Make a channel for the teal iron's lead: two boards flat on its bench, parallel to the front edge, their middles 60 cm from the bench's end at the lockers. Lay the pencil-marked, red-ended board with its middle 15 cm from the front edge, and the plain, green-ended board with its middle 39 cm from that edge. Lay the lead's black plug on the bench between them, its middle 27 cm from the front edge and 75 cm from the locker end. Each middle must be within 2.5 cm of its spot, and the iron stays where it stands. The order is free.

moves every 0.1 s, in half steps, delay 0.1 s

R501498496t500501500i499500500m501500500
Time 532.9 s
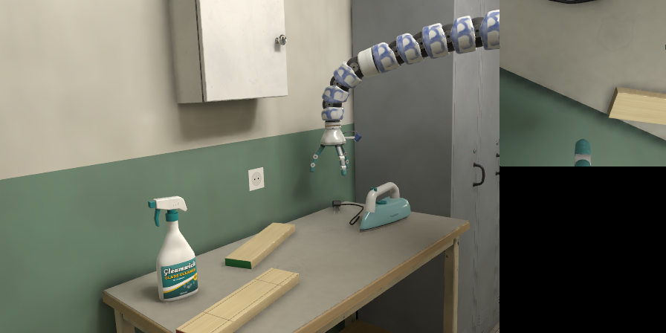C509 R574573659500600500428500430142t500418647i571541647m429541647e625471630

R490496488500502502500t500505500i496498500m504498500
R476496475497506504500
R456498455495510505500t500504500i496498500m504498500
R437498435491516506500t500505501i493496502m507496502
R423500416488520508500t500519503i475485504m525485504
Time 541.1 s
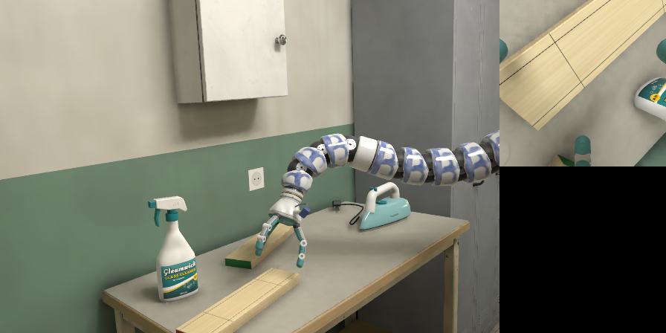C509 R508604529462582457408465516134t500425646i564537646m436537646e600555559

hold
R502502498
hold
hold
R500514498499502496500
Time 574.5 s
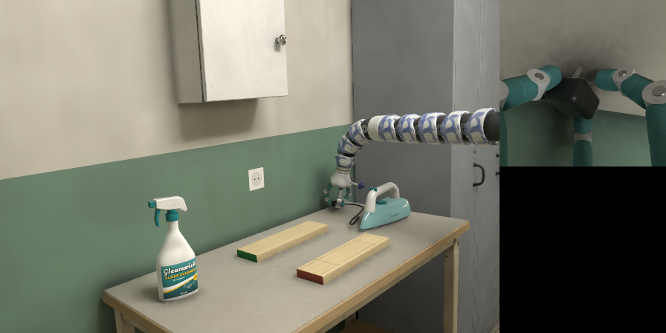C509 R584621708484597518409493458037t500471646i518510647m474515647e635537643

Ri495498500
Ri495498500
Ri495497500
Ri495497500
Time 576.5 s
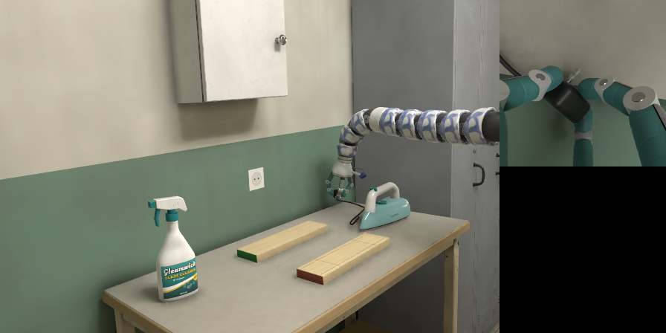C509 R586610707484597518409493458024t500472646i504502644m477514646e634532638

Ri492496495
R499496496
hold
R500496498i492497496m513488494e495486505
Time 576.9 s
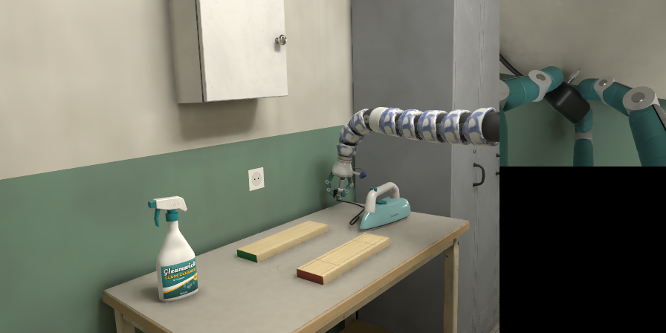C509 R586609706484597518409493458023t500472646i504502644m478514646e634532638

Re497474506
R500496498e491462506
Rm513487493e492456509
hold
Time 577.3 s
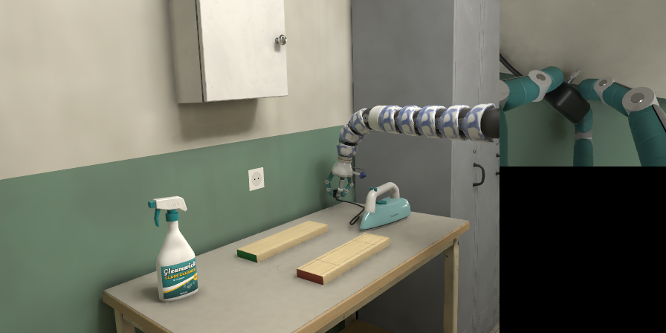C509 R586610707484597518409493458023t500473645i504502644m477514646e633529639

Re497454514
R501500496e500460518
Re500458518
Ri494497496m513486493e505466517
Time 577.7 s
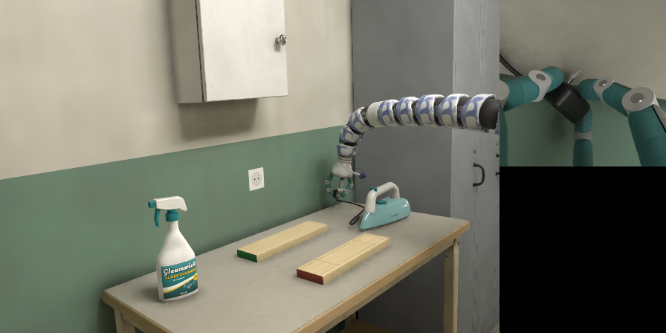C509 R586610707484597518409493458023t500472646i503502644m477514646e633522640

hold
Re505478517
hold
Re506484520
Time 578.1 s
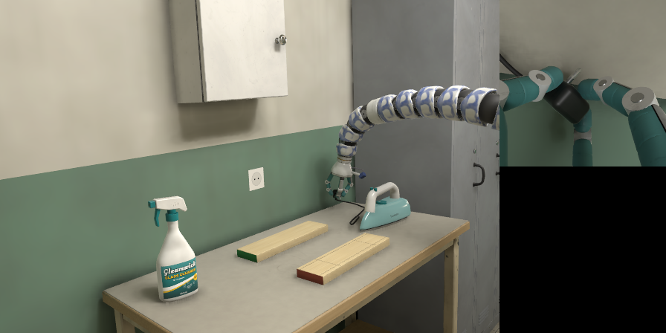C509 R586609707484597519409493458023t500472646i504502644m477513646e633516642

Rt500512495i494498497
Re507490518
hold
hold
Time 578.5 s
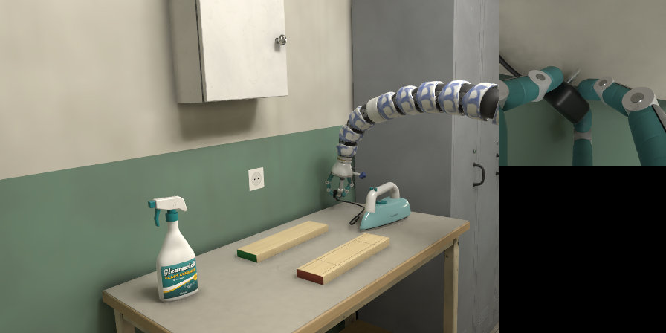C509 R586610706485597518409493458023t500472645i504502644m477513646e634513645

Re506498511
R500496498i495498497m513486492
Re509494514
hold
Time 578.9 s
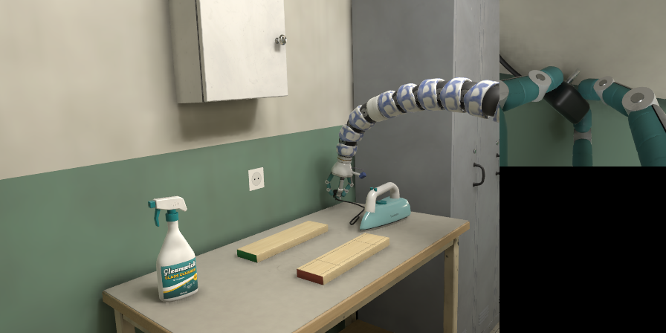C509 R586610707484597518409493458023t500472645i504502644m477513646e635511647

R501496496
R501496496
Re508506510
hold
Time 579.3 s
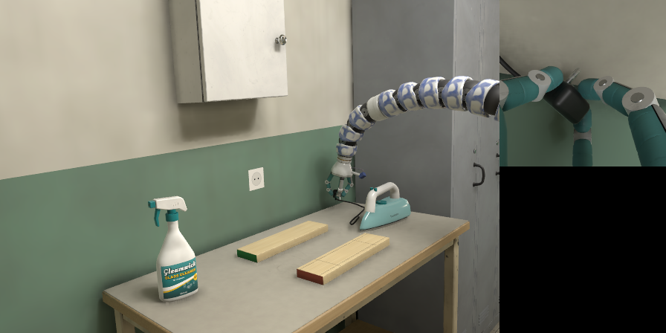C509 R586610706484597518409493458023t500472645i504502644m477513645e636510648

R500496498e510508510
Re511510508
R498496498
Re513516509
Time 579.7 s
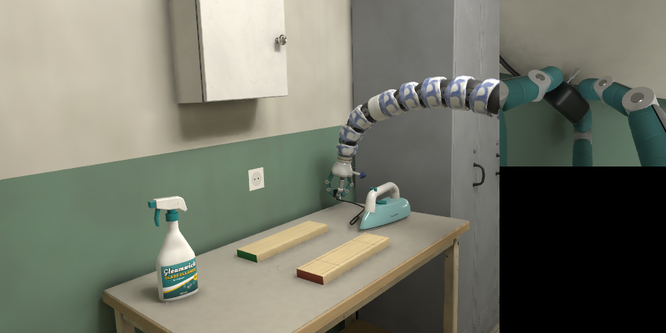C509 R586609706484597518409493458023t500472645i504502644m477513645e637510649

Rt500513495i496499498m513485492
Re513518507
R501498496e517520507
Re519526508
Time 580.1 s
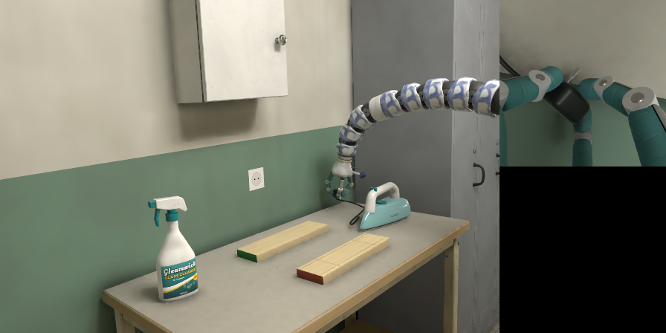C509 R586609707484597518409493458023t500472645i504502644m477513645e639511650

R500496498
Re519530508
hold
hold
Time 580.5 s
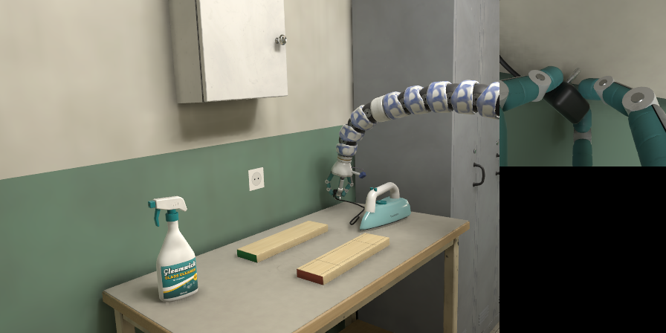C509 R586609707484597518409493458023t500472645i504502644m477513645e641513650

R501500496
hold
hold
R497480483500496500500
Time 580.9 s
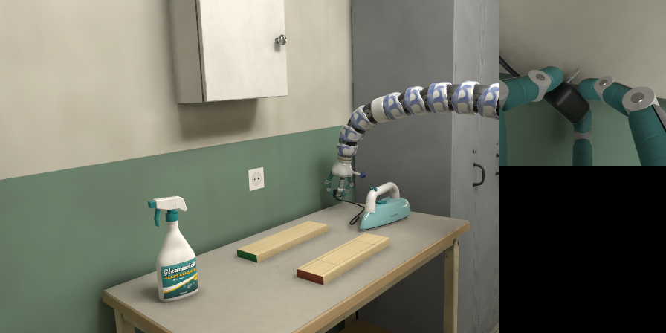C509 R586609707484597518409493458023t500472645i504502644m477513645e641514651

R492460470502492500500
R483432452502486500500
R477410439502480500500
R474398426502478500500
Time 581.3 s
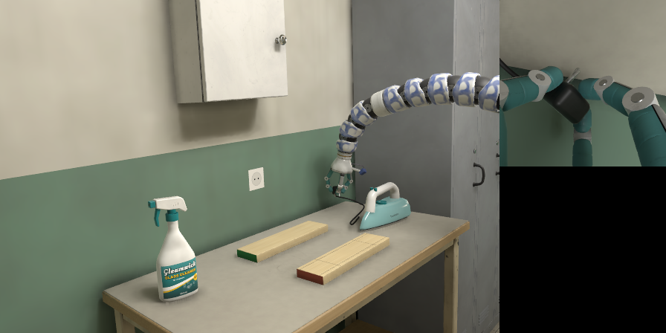C509 R584603702483597518412493454023t500472645i504502644m477513645e640507648

R471388419502476500500
R471386407500472500500
R465378387500468500500
R462376370500464500500
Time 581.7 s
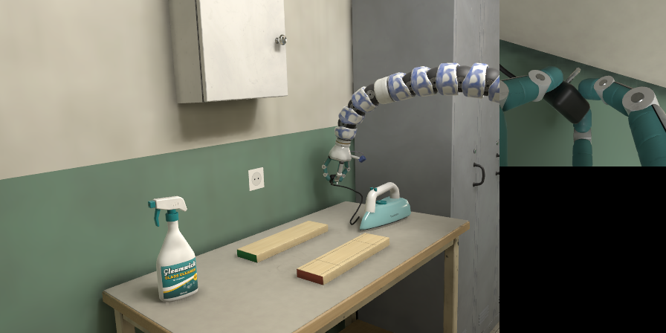C509 R580589694481596518417494445023t500472645i504502644m477513645e643497643

R461384364502462502500
R464396373502464502500
R465406377500464502500
R464410379500464502500
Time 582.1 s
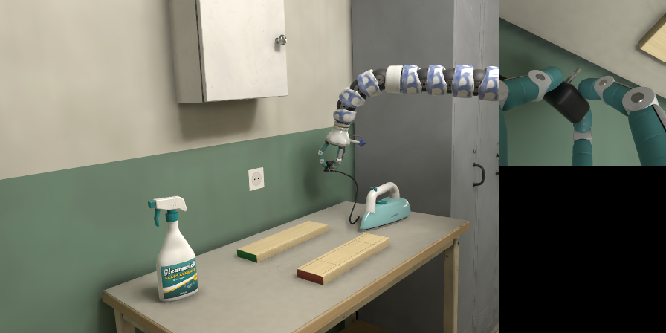C509 R574571673478596516429495429023t500472645i504502645m477513645e650495635

R463414379500464502500
R459430374502462502500
R456454369502460502500
R462474383502464502500
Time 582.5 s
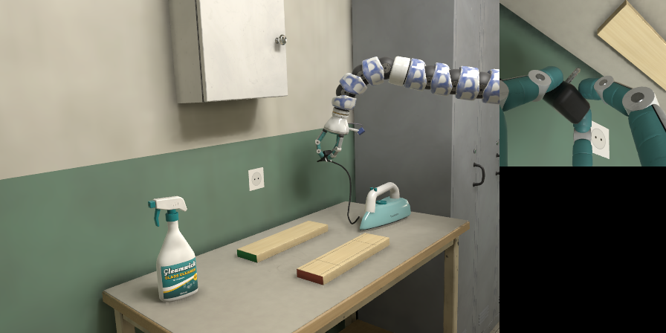C509 R568559655474596512445495417024t500472645i504502645m477513645e651494628

R468488402500470502500
R471492417500474502500
R473496421500474502500
R468496414502472502500e434612418
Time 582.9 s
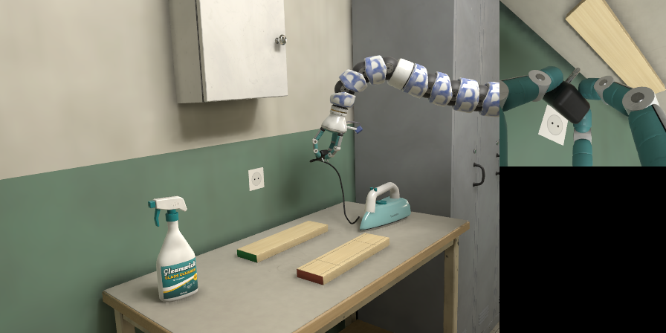C509 R564557641472596508458495410024t500472645i504502645m477513645e647500622

R466500402502468502500e429604403
R459510388502466500500e427590392
R448526370502462502500e428580390
R439546362502460500500e434564400
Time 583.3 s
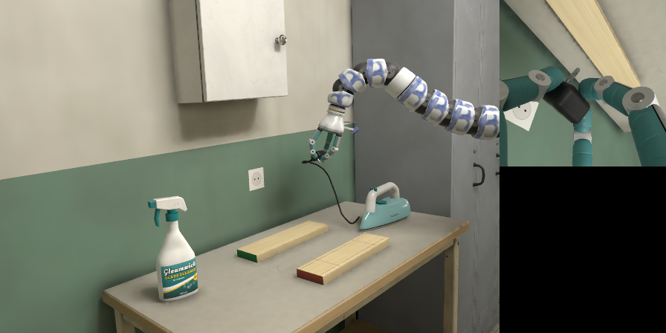C509 R558557627469595504474496404024t500472645i504502645m477513645e640513612

R433558371502462502500e446550422
R431566383504466503500
R430570389504468503500
R428572390502468502500
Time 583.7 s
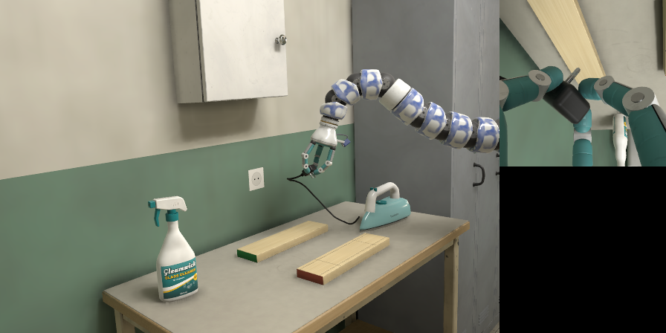C509 R548565609468595499492496400024t500472645i504502645m477513645e631522598

R429572392502468502500
R425570394501470504500
R424570398501476504500
R420568397501480504500
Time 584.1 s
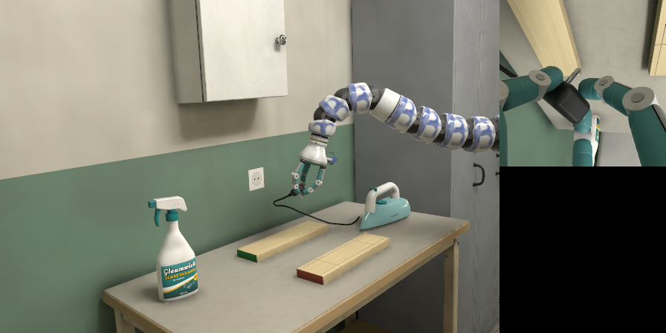C509 R535578590468595493512497401023t500472645i504502645m477513645e623526591

R419570401499482504500
R417568402499482504500
R420566407499484504500
R429562417501486504500
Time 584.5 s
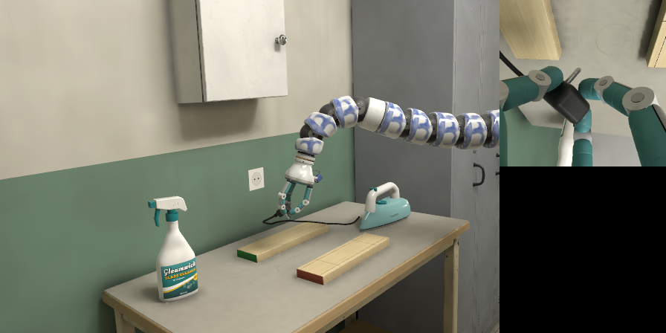C509 R522590574468594490522497403023t500472645i504502644m477513645e613528584

R452566442501488504500
R481578472501490504500
R508590502
R523600517500496502500
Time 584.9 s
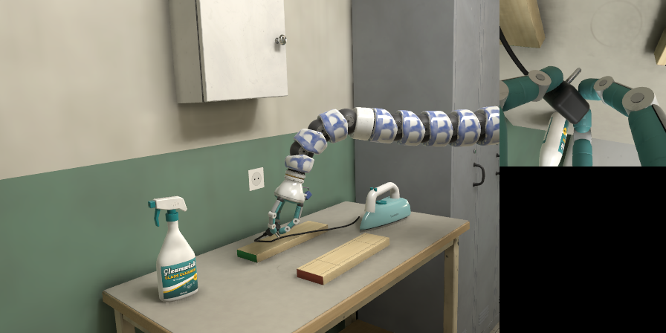C509 R515601566468594488529498404023t500472645i504502644m477513645e604529577

R523598517
R512588512
R505568505i497498498
R502552500t500511496i498498498m511488494
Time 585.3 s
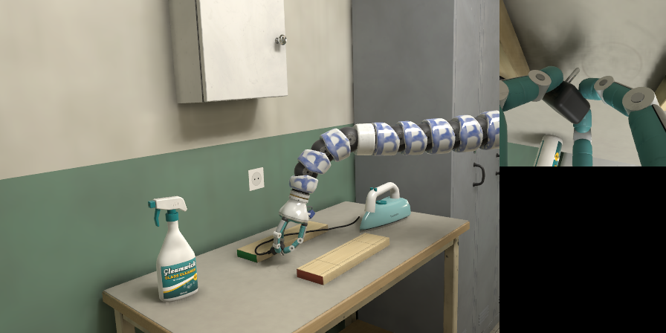C509 R518617568468594487530498405024t500472645i505503645m477513645e606538579

R502532500t500508497i498499498m508490496
hold
Rt500510497i496498498
Rt500510497i495498498m508488496
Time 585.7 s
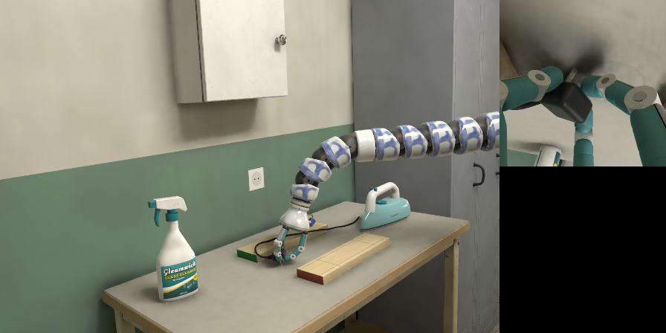C509 R518622568467593488530498405025t500472645i507503646m478514645e606541579

Rt500511496i493497496m509487495
Rt500512496i491496495m511486494
Rt500509497i494497496m509491496
Rt500503499i499499499m503497499
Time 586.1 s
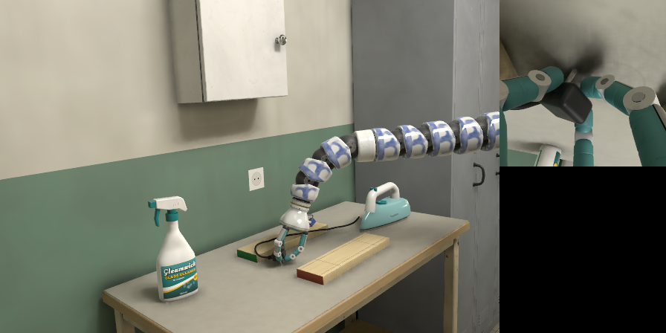C509 R518622568467593488530498405024t500472645i506503646m478514645e607541579

Rt500498500i502501500m499500500
Rt500496500i503502500m497501500
Rt500494500i506503500m495501500
Rt500485501i524514500m487506501
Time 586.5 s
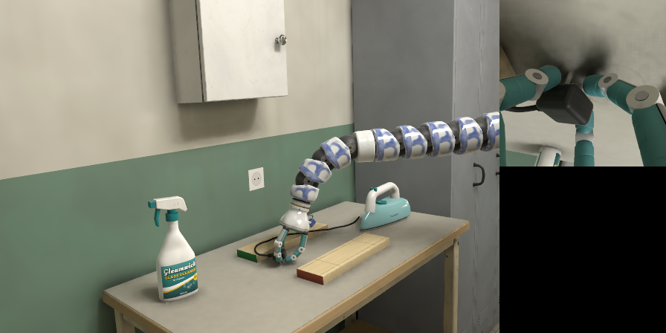C509 R518622568467594488530498405030t500469645i509505646m476516645e606542579

Ri525515500m489505501
Rt500494501i518511500m495502501
Rt500503500
Rt500506500i505502500
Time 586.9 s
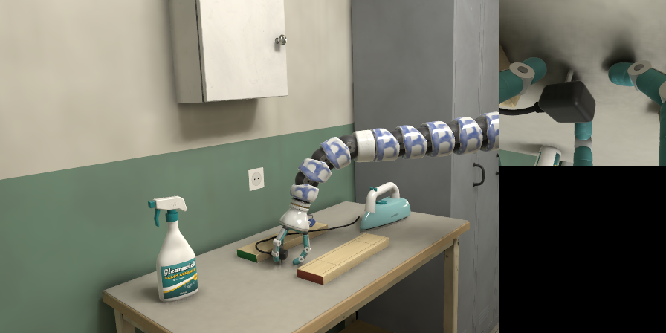C509 R518622568467594488530498405062t500457646i530517646m466520646e606541579

Ri504502501
Ri505502501
hold
Ri505502502
hold
Ri506503502
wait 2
R501488496t500492500i513507501m494503500
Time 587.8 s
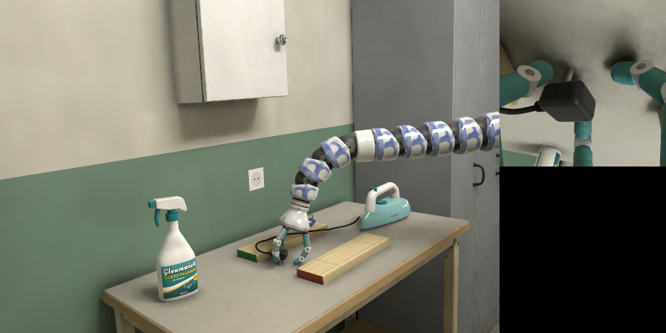C509 R518622568467594487530498405058t500463646i531518646m467519647e606541579

R499474494t500485500i523512500m487507500
R499450494i524513499
R499430494i515508498
R507408495499500504500i499500500
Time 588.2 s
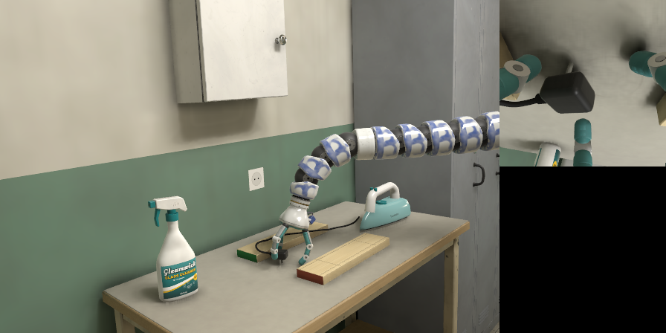C509 R518619568468594487530498405088t500450646i549528647m458525647e606540579

R517396495501500504500i493496500e529464506
R524392494501500506500i492496501e537464509
R525398497501500506500
R525414497501500506500
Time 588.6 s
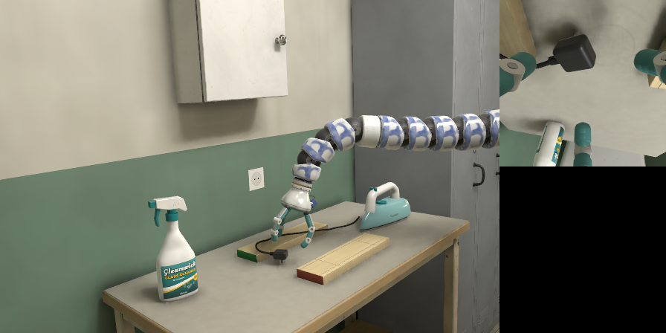C509 R520604567465593488530499405091t500448646i548527646m455526647e610534579

R521430498
R513452496499500504500
hold
hold
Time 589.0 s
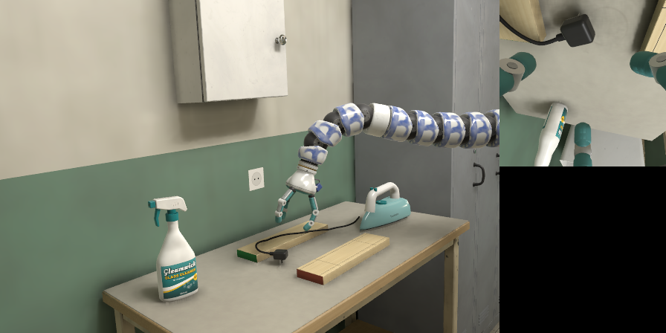C509 R523593567463592488530500405089t500448646i546527647m455526647e616529580

hold
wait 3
R502500500
hold
hold
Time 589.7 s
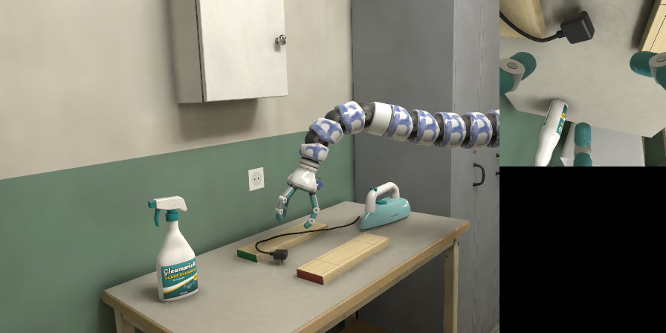C509 R523591567462592488530500405089t500448646i546526647m455526647e616529580

R502500498
hold
hold
hold
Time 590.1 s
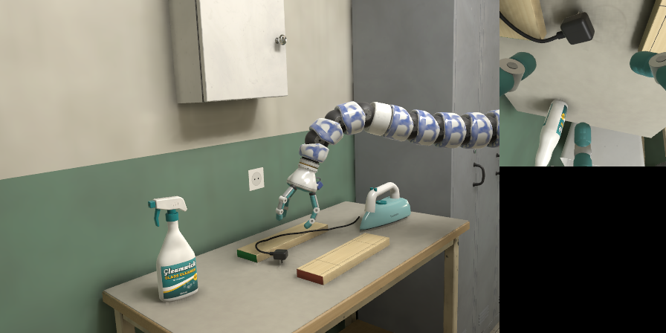C509 R523591567462592488530500405089t500448646i546526647m455526647e616529581

hold
hold
hold
hold
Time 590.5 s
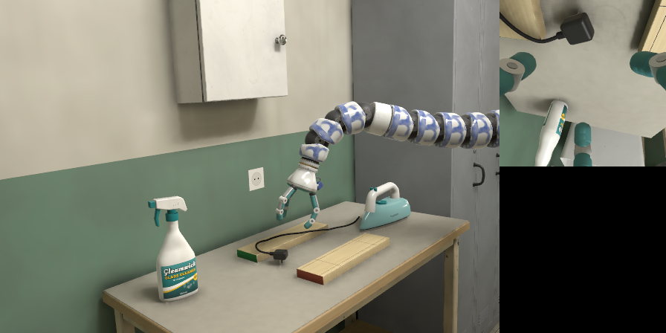C509 R523591567462592488530500405089t500448646i546526647m455526647e616529581

done
